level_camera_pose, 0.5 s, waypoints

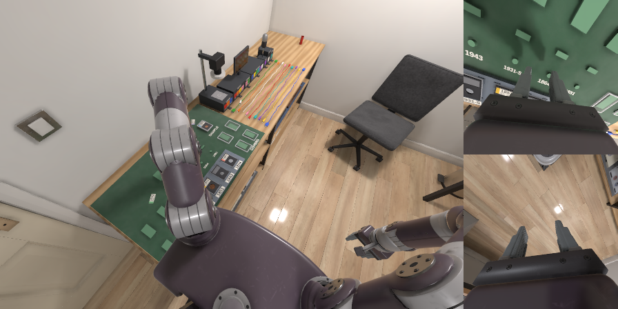R 484 772 93, 0 100 1, -52 -1 86, 57. L -189 787 485, 1 100 0, 28 -1 96, 37. Base. Head 31 56. Camera 1653, 0 83 56, 100 0 0
R621693273500600501448499586057 L453697371501600500528499596037 B500500500 E500500

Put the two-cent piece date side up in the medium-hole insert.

L420700383500600500457500590037
